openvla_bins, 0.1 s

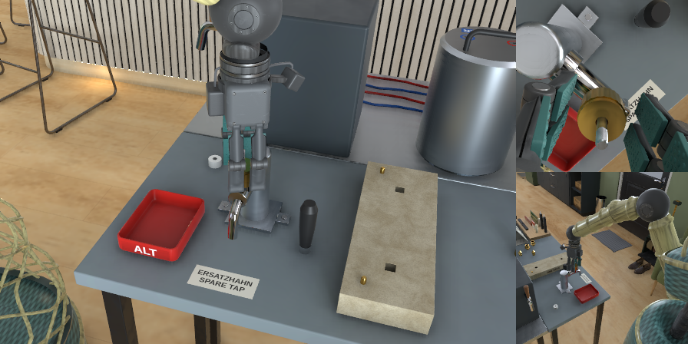R -21 -8 768, -3 81 59, 17 58 -80, 56. Camera 595, 3 -81 -59

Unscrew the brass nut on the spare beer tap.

128 128 128 128 128 128 36
